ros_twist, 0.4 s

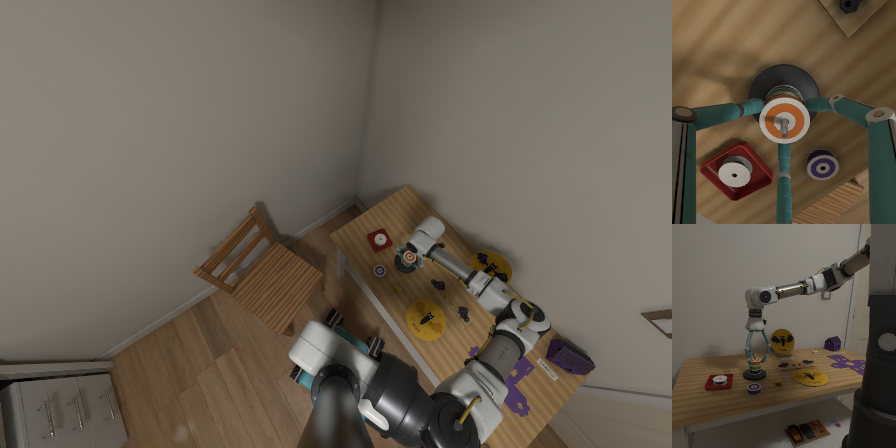R 533 -36 76, 0 0 -100, -99 12 0, 53, tips 0 -32 199, 29 17 200, -28 16 199. Base. Camera 30 27 1214, 37 24 -90, 54 -84 0

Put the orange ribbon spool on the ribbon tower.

twist: {linear: {x: -0.002, y: -0.001, z: 0.025}, angular: {x: 0.00, y: 0.00, z: 0.00}}
gripper: {position: 0.062}
thumb: {thumb_x: 0.000, thumb_y: -0.018, thumb_z: 0.000}
index: {index_x: 0.014, index_y: 0.009, index_z: 0.001}
middle: {middle_x: -0.015, middle_y: 0.009, middle_z: 0.001}
cmd_vel: {linear: {x: 0.000, y: 0.000}, angular: {z: 0.000}}
